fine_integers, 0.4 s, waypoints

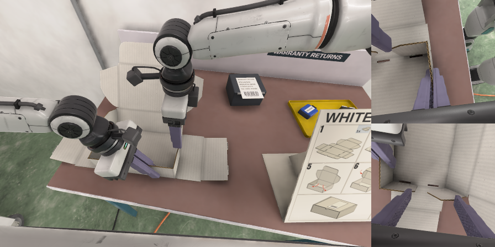R 420 34 92, 4 0 -100, 100 -8 4, 91. L 311 100 28, -3 -42 -91, -100 8 0, 3. Head 3 53. Camera 142 4 494, 60 3 -80, 5 -100 0
42026,3427,9245,22877,21132,427,9143,31079,10047,2813,18988,-20505,4220,266,510,9300

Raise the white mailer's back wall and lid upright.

37723,3724,7633,23005,21345,-3,9014,31192,9961,2015,18963,-20495,4172,0,494,9295
